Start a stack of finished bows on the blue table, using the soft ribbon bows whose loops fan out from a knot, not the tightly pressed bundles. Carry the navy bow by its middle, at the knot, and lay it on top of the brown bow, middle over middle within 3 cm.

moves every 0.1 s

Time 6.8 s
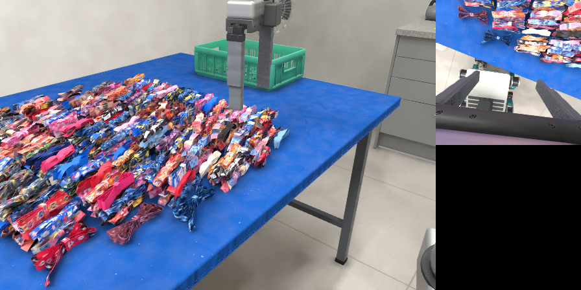C527 R515560417500600500545500590128e577474357

R500500500500500500460
R498501500500503500460
R495503500500508500460
R490507499500514500460
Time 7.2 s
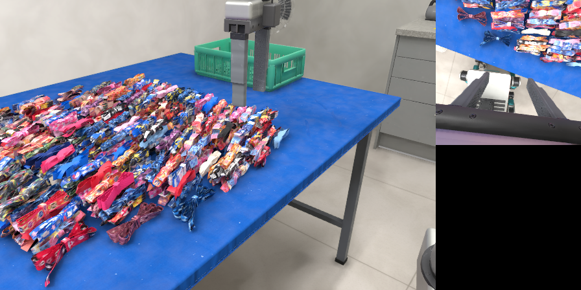C527 R514561417500600500548500588075e577474357

R483511499500520500460
R478515498500523500462
R475519498500525500500
R474521498500526500500
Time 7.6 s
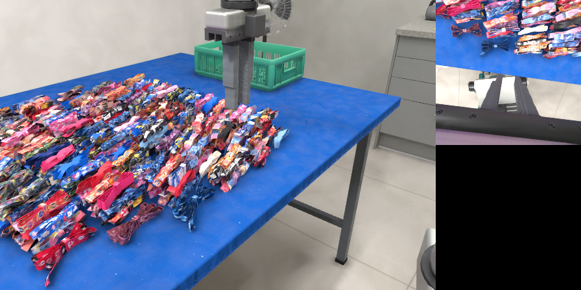C527 R508565417500600500568500574027e573475359

R474522497500527500500
R474523497500527500500
R475524498500527501500
R476525498500527501500
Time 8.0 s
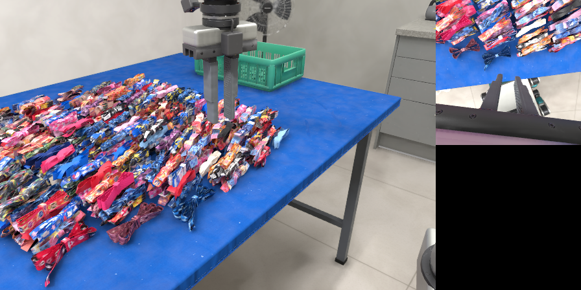C527 R500572416500600500586500552027e567477363

R478526498500527501500
R479527498500527500500
R480528498500527500500
R482530498500526500500
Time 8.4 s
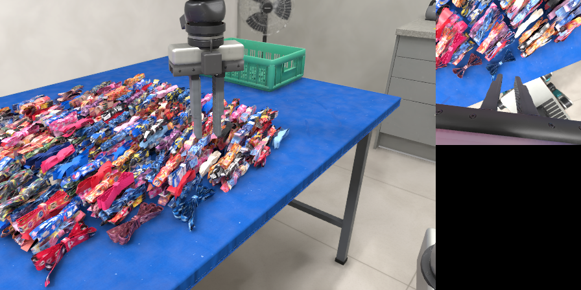C527 R495579416500600500596500529027e561480366

R484531498500526500500
R486531499500527500500
R487532499500527500500
R490533499500527500500
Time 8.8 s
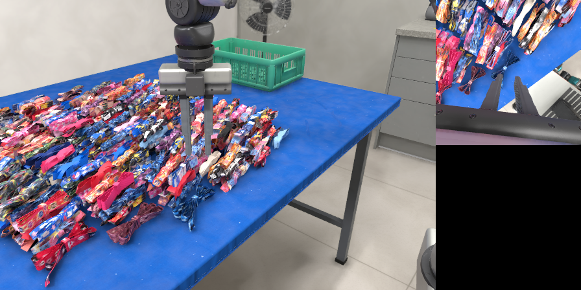C527 R490589415501600499600500501027e554483367

R492533500501527500500
R494532499501526500500
R496530500501526500500
R497525500500524501500
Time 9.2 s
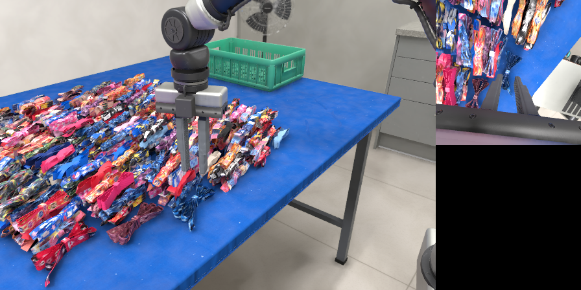C527 R487600415501600500595499469027e549486368

R498518500500522501500
R499511500500516501500
hold
R500502500500504500500
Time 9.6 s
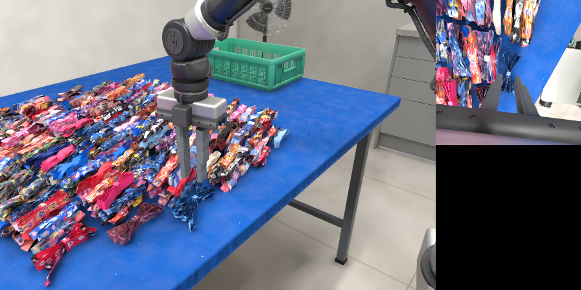C527 R487604415500600500589500454027e547488368

hold
hold
R500501500
R501506499
R501514498
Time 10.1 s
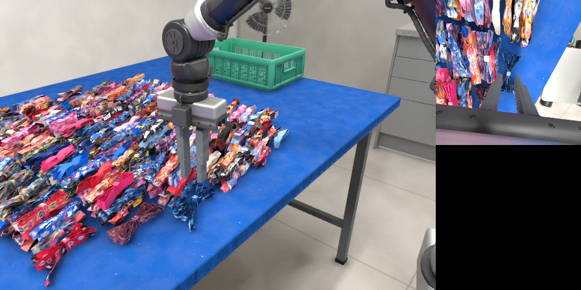C527 R487604415500600500588500453027e546488369

R501524498
R501532498
R501535499
R501533500
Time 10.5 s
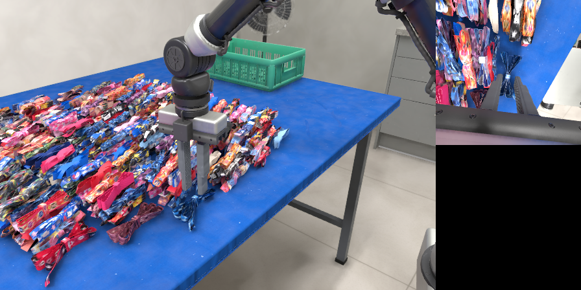C527 R487612415500600500588500453027e543490370

R500526500
R500518500
R500510500
hold
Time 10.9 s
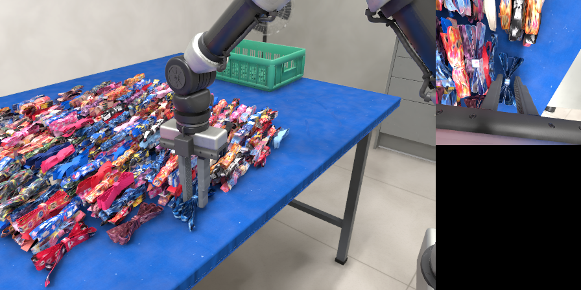C527 R487619415500600500588500453027e541493372

hold
hold
R500500500500500500480
hold
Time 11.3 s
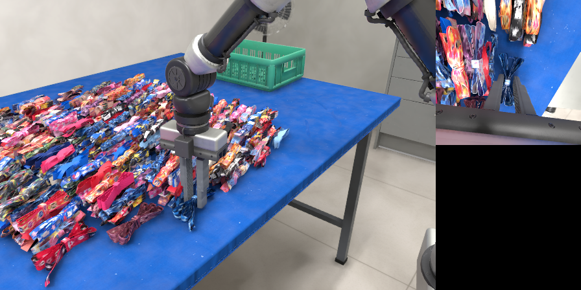C527 R487619415500600500588500453011e541493372

hold
hold
hold
R500500500500500500497
R500499500
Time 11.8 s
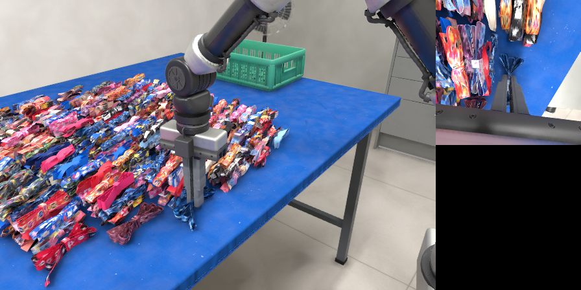C527 R487619415500600500588500453006e541493372

R501493499
R502484499
R503468497
R501455495
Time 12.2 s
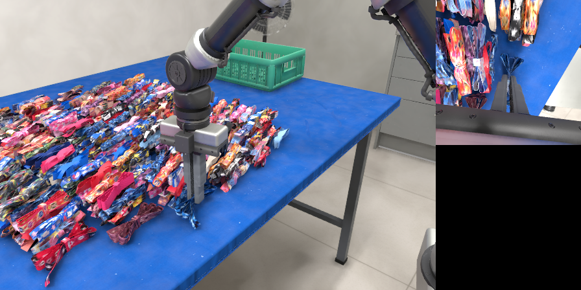C527 R488617414500600500588500453006e542491371

R492447488
R479448481
R463460473
R451474469500501499500
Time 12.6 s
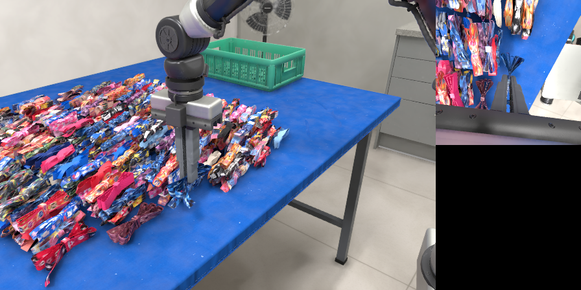C527 R485602411500600500588500453006e546487365

R443489467
R441499467
R448512473
R457523480
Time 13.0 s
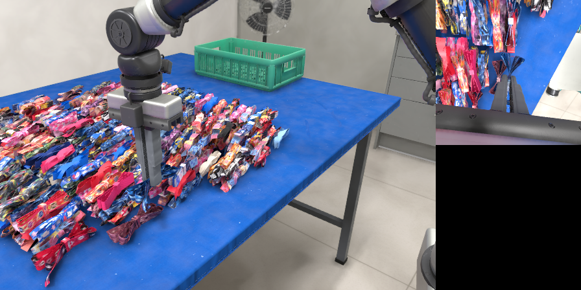C527 R466598400501600500588499453006e537492363

R471527489
R483524494
R492515498
R497508499
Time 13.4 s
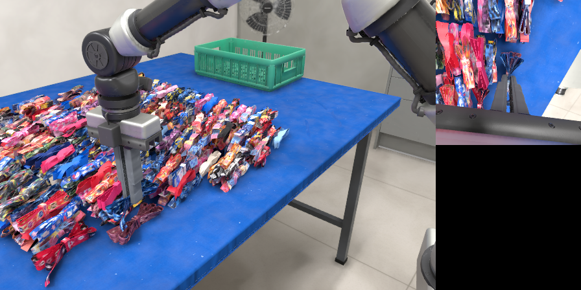C527 R459605398501600500588499453006e530498363

hold
hold
hold
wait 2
R500501500
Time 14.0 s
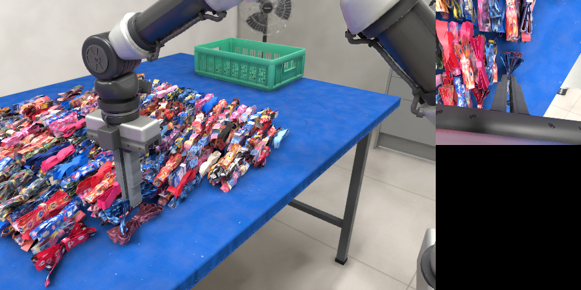C527 R458606398500600500588500453006e530498363

R500505500
R500510500
R500516500
R500519500500500501500
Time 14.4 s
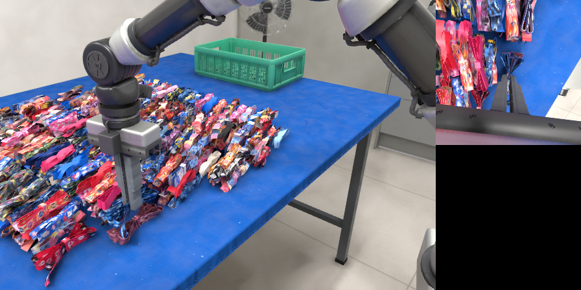C527 R458609398500600500588500453006e529499363

R500518500e497504505
R500514501e498503505
Re499502504
R501504501
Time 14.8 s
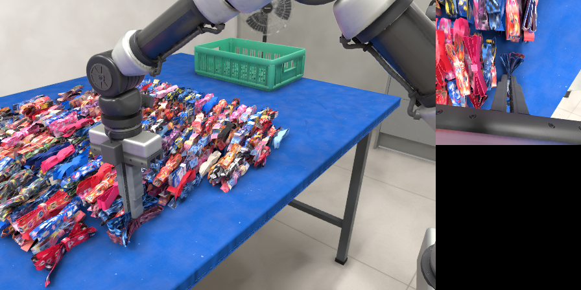C527 R458613398500600500588500453006e529500365

hold
hold
R500500500
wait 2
R500500500500500500530
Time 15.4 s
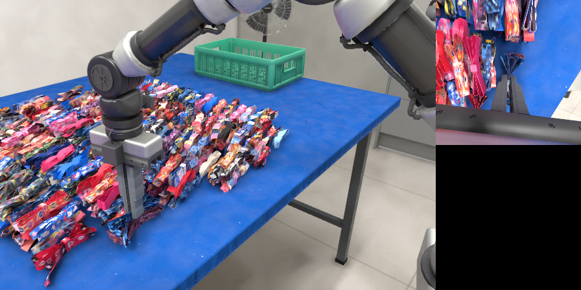C527 R459614398500600500588500453006e529500365

hold
hold
hold
R500499500
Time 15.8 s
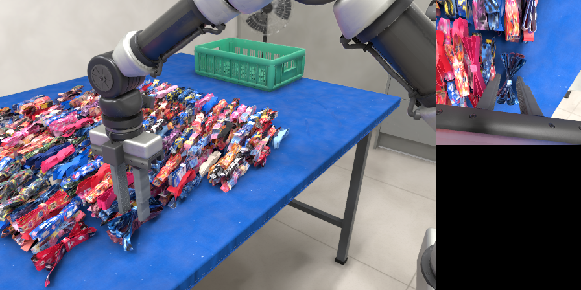C527 R459614398500600500588500453036e529500365

R500494500
R500487500
R501473499
R502461498
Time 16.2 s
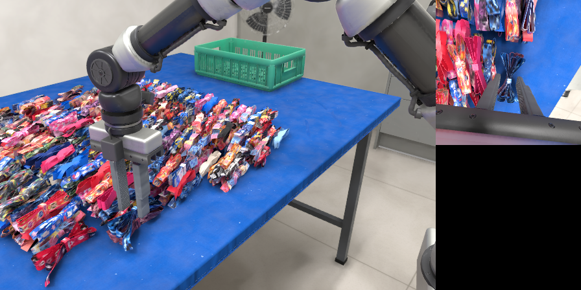C527 R459610398500600500588500453036e530499364

R505451497
R508446496
R512446494
R515449493
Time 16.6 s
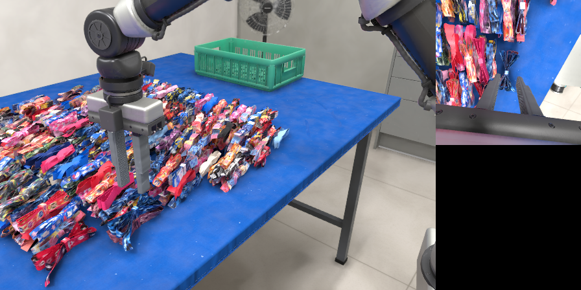C527 R460595397499600500588501453036e536493362

R515460492
R513471493
R509484495
hold
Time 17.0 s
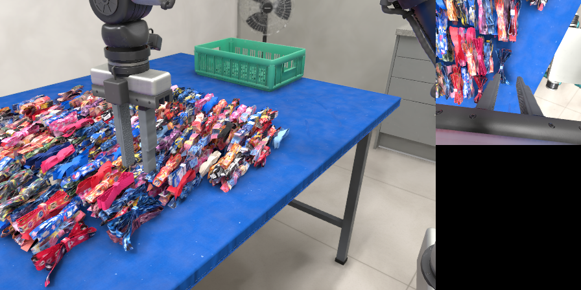C527 R464585395499600500588501453036e542488359

hold
hold
hold
hold
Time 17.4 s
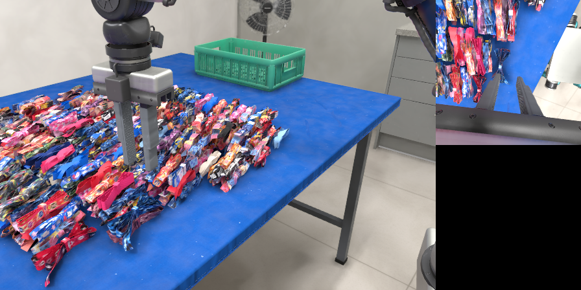C527 R465584394500600500588500453036e542487359

hold
hold
hold
hold
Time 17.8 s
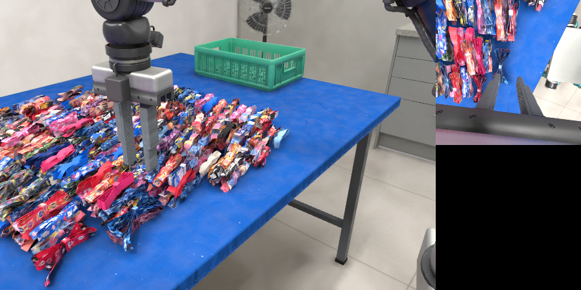C527 R465584394500600500588500453036e542488359

done
